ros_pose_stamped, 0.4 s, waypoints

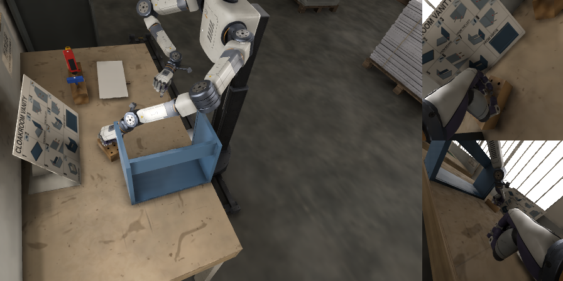R 369 39 915, 32 34 -88, 62 63 47, 0, tips 21 44 80, 17 46 124, 6 44 74, -10 40 66, -22 39 60. L 672 285 892, 9 -2 -100, -96 28 -9, 9, tips 17 -30 105, 18 -64 108, 6 -43 75, -10 -41 66, -22 -39 60. Base. Camera 667 1101 1888, -35 -54 -76, -92 37 16
right_pose: {position: {x: 0.3686, y: 0.0392, z: 0.9149}, orientation: {x: 0.364, y: 0.899, z: 0.224, w: 0.090}}
right_gripper: {position: 0.0000}
right_thumb: {thumb_x: 0.0215, thumb_y: 0.0439, thumb_z: 0.0804}
right_index: {index_x: 0.0174, index_y: 0.0463, index_z: 0.1240}
right_middle: {middle_x: 0.0059, middle_y: 0.0435, middle_z: 0.0741}
right_ring: {ring_x: -0.0100, ring_y: 0.0398, ring_z: 0.0664}
right_little: {little_x: -0.0221, little_y: 0.0390, little_z: 0.0600}
left_pose: {position: {x: 0.6717, y: 0.2855, z: 0.8917}, orientation: {x: -0.599, y: 0.800, z: -0.036, w: 0.030}}
left_gripper: {position: 0.0085}
left_thumb: {thumb_x: 0.0170, thumb_y: -0.0304, thumb_z: 0.1051}
left_index: {index_x: 0.0179, index_y: -0.0644, index_z: 0.1081}
left_middle: {middle_x: 0.0062, middle_y: -0.0435, middle_z: 0.0745}
left_ring: {ring_x: -0.0099, ring_y: -0.0405, ring_z: 0.0659}
left_little: {little_x: -0.0215, little_y: -0.0392, little_z: 0.0599}
base: {forward: 0.0000, left: 0.0000, turn_left: 0.000}

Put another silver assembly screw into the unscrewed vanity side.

right_pose: {position: {x: 0.3689, y: 0.0386, z: 0.9148}, orientation: {x: 0.365, y: 0.899, z: 0.224, w: 0.089}}
right_thumb: {thumb_x: 0.0214, thumb_y: 0.0441, thumb_z: 0.0804}
right_index: {index_x: 0.0168, index_y: 0.0485, index_z: 0.1245}
right_middle: {middle_x: 0.0059, middle_y: 0.0434, middle_z: 0.0748}
right_ring: {ring_x: -0.0099, ring_y: 0.0398, ring_z: 0.0667}
right_little: {little_x: -0.0219, little_y: 0.0387, little_z: 0.0601}
left_pose: {position: {x: 0.6717, y: 0.2860, z: 0.8879}, orientation: {x: -0.601, y: 0.797, z: -0.041, w: 0.032}}
left_gripper: {position: 0.0022}
left_thumb: {thumb_x: 0.0171, thumb_y: -0.0344, thumb_z: 0.1062}
left_index: {index_x: 0.0179, index_y: -0.0584, index_z: 0.1081}
left_middle: {middle_x: 0.0062, middle_y: -0.0432, middle_z: 0.0744}
left_ring: {ring_x: -0.0101, ring_y: -0.0406, ring_z: 0.0660}
left_little: {little_x: -0.0225, little_y: -0.0389, little_z: 0.0593}
base: {forward: 0.0000, left: 0.0001, turn_left: 0.000}
